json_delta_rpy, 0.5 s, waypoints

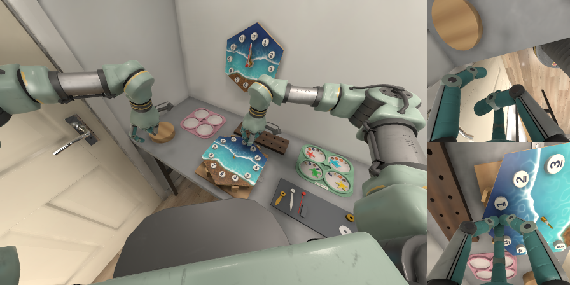R 489 -229 89, 0 0 -100, -17 99 0, 2, tips 0 -8 147, 9 4 148, -7 5 147. L 519 175 151, 10 17 -98, -49 -85 -19, 46, tips 0 -29 102, 28 -16 147, -28 -16 147. Base. Camera 103 -14 560, 64 -10 -76, -15 -99 0

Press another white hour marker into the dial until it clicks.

{"right": {"position": {"x": 16.4, "y": 13.1, "z": -23.7}, "rotation": {"roll": -0.1, "pitch": -0.2, "yaw": 0.0}, "grip": 0.00, "thumb": {"thumb_x": 0.0, "thumb_y": 0.7, "thumb_z": -0.3}, "index": {"index_x": -0.9, "index_y": -0.3, "index_z": -0.4}, "middle": {"middle_x": 0.5, "middle_y": -0.6, "middle_z": -0.2}}, "left": {"position": {"x": -0.9, "y": 1.7, "z": 0.0}, "rotation": {"roll": -0.1, "pitch": 0.0, "yaw": 0.0}, "thumb": {"thumb_x": 0.0, "thumb_y": 0.2, "thumb_z": -0.4}, "index": {"index_x": -0.2, "index_y": -0.4, "index_z": -0.1}, "middle": {"middle_x": 0.1, "middle_y": -0.7, "middle_z": 0.3}}, "base": {"forward": -0.2, "left": 0.1, "turn_left": 0.0}}
